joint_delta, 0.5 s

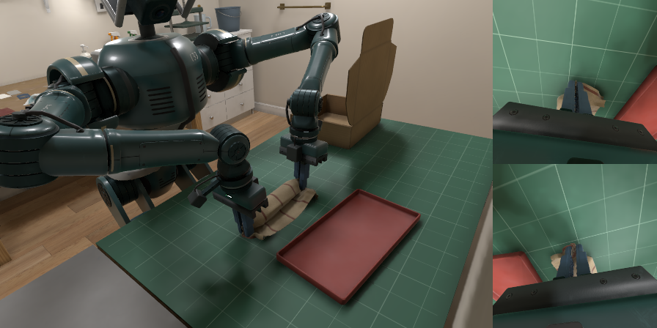R joints 97 37 -107 110 -88 70 -16, 422 -106 14, 2 10 -99, -100 3 -2, 7. L joints 107 33 -119 110 -82 63 -24, 420 110 15, 1 -8 -100, 100 -8 2, 3. Torso joints 271. Base. Camera 791 -479 468, -60 63 -49, 75 66 -6

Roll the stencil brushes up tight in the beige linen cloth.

R500509504505503495495499 L501502501500501502498497
